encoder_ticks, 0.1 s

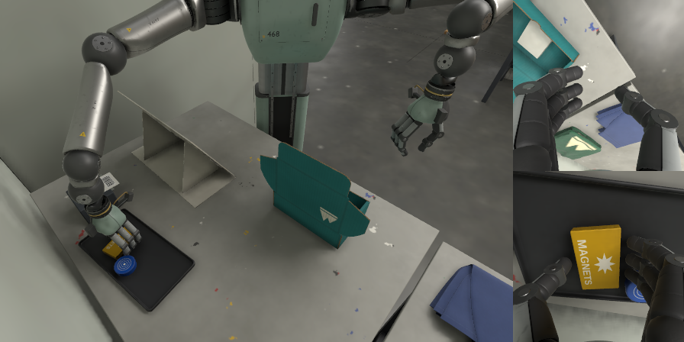R joints 83 50 -122 55 -55 16 39, 558 -532 826, 0 -1 -100, 45 89 -1, 69, tips 0 -44 145, 23 43 146, 0 42 147, -23 42 147. L joints 118 67 -116 128 -77 6 61, 433 307 1056, 9 -8 -99, -3 100 -8, 40, tips 0 30 145, 23 -28 146, 0 -28 146, -23 -28 146. Torso joints 815. Base. Camera 1036 -111 1583, -71 -1 -71, 1 100 -3
2988,2613,657,2678,1420,2228,2492,69,0,-44,145,23,43,146,0,42,147,-23,42,147,3393,2814,723,3499,1173,2118,2742,40,0,30,145,23,-28,146,0,-28,146,-23,-28,146,815,0,0,2048

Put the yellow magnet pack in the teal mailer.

2983,2610,657,2672,1423,2229,2492,70,0,-44,145,23,43,146,0,42,147,-23,43,147,3393,2814,723,3499,1173,2118,2742,40,0,30,144,23,-28,146,0,-28,146,-23,-28,146,815,0,0,2048
